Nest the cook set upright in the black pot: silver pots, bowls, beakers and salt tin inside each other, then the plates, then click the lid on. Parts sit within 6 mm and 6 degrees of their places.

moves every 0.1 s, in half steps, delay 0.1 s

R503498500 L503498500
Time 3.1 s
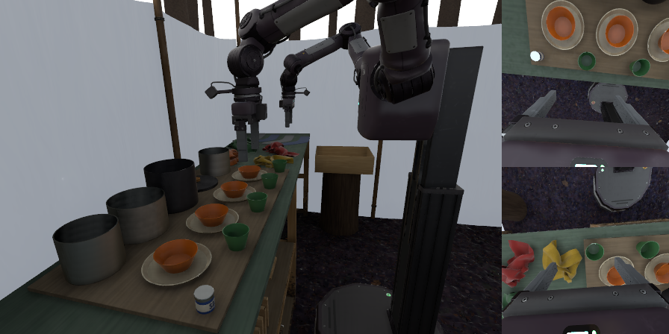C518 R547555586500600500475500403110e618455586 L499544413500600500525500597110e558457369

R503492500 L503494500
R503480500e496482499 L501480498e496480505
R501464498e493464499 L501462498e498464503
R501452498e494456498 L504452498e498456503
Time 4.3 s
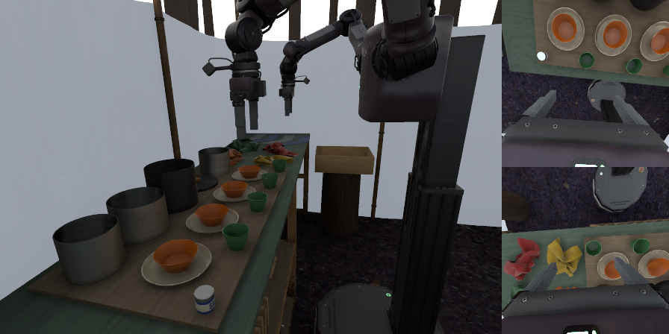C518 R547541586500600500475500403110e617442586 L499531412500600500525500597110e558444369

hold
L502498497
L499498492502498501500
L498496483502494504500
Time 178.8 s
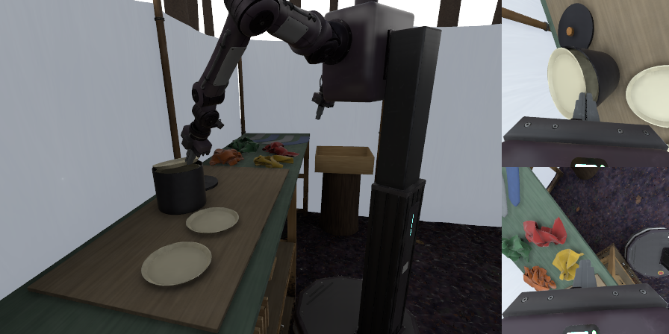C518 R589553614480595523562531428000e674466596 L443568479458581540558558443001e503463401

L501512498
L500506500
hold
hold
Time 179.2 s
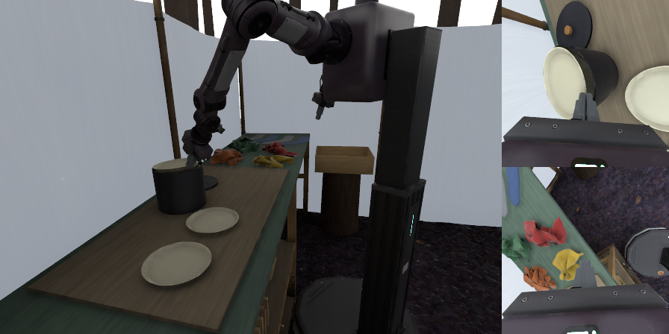C518 R590553614480595523562531428000e674466596 L443570479457581541558559444001e502464402

L501498498500500500500
hold
hold
hold
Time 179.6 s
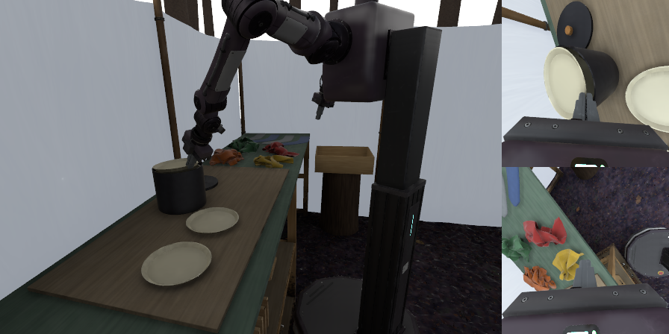C518 R590553614480595523562531428000e674466596 L443570479456580541558560444001e503464402

L501498498502500501500
hold
hold
hold
L501500498498500499513
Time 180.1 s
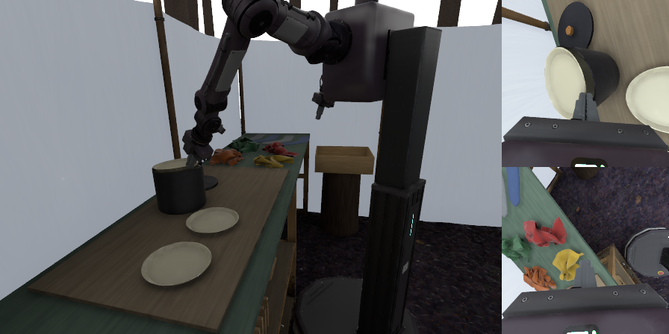C518 R590553614480595523562531428000e674466596 L443570479456580542557561445001e503464402

hold
hold
hold
hold
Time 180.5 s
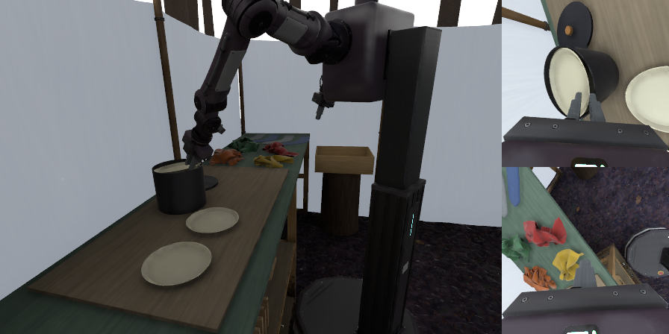C518 R590553614480595523562531428000e674466596 L443570479456580541557560444014e503464402

L504500495498500499500
L509500492498500496500
L511498489
L511496489
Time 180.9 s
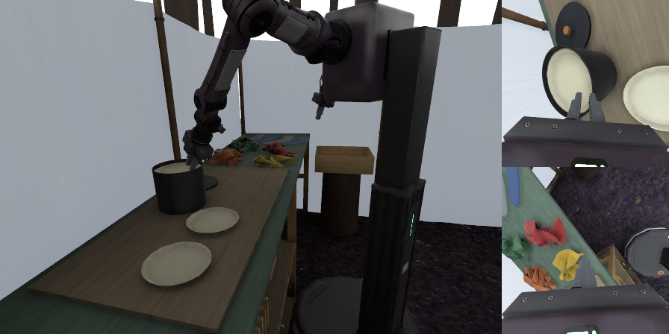C518 R590553614480595523562531428000e675466596 L444570478458581540558558444014e503464401

L511484486499492502500
L510466485500484503500
L513464474500478503500
L518476461500474503500
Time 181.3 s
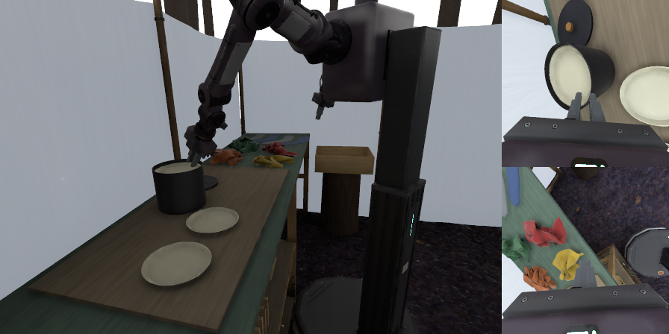C518 R590553614480595523562531428000e675466596 L446565475454581537562559449014e506460399

L520498449502472504500
L521520440502470504500
L523532434501466506500
L523536432501464506500
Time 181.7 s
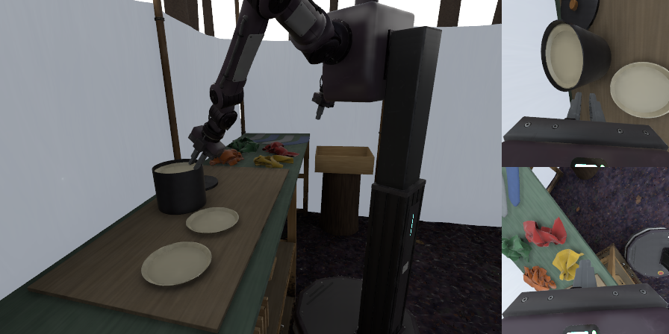C518 R590553614480595523562531428000e674466596 L451567463444579525571561464014e511456397

L524538430501464506500
L526538429499464504500e492512501
L526538429499464504500e489514501
L524536430501464506500e485520506
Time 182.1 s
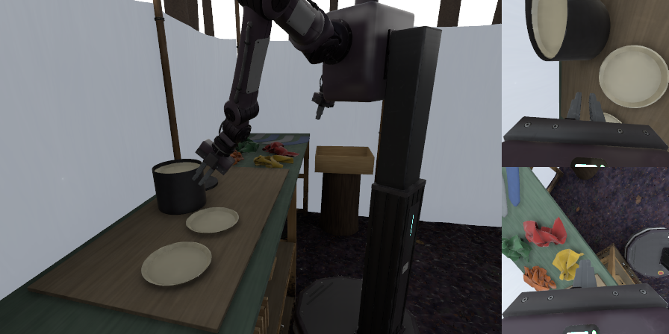C518 R590553614480595523562531428000e674466596 L456575448436577508575564485014e510457398

L526538429501462506500
L527536430501462506500
L528538428501464506500
L528538428502464504500
